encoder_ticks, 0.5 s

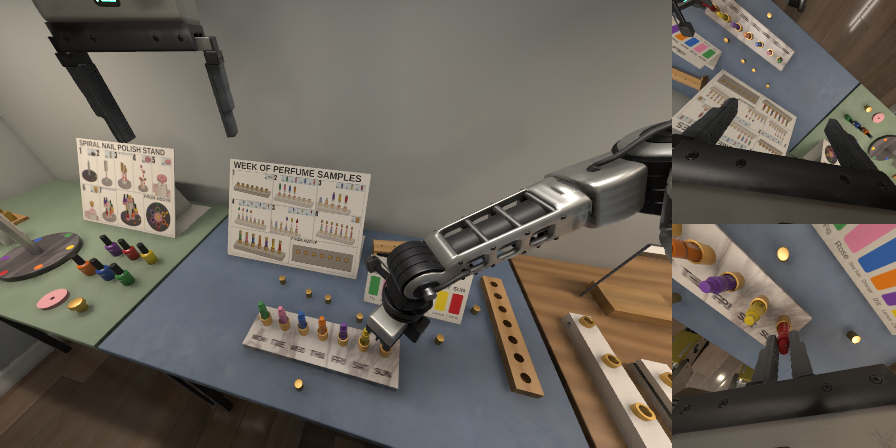R joints 98 41 -125 131 -106 63 60, 296 -148 98, 0 0 -100, 54 -84 0, 15. L joints 128 29 -96 83 -58 106 -124, 431 130 462, 0 0 -100, 0 100 0, 110. Torso joints 444. Base. Camera 124 -13 547, 76 -12 -64, -16 -99 0
3166,2511,621,3538,841,2768,2728,15,3500,2378,955,2988,1383,3255,642,110,444,0,0,2048

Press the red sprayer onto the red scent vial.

3150,2505,615,3527,826,2762,2731,0,3500,2377,955,2987,1383,3255,642,110,444,0,0,2048
